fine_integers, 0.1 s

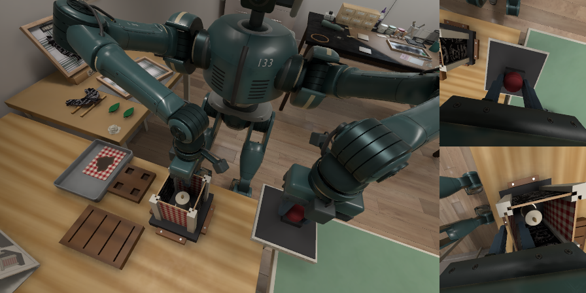R 413 -40 126, 0 0 -100, 100 -1 0, 26. L 468 213 234, 0 -1 -100, 1 100 -1, 39. Base. Camera 665 71 610, -62 -11 -78, -30 95 11
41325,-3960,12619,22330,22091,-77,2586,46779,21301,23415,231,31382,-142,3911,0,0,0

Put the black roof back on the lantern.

41298,-4029,15402,22333,22096,-61,2587,46765,21237,23448,228,31397,-112,2915,-17,7,-1
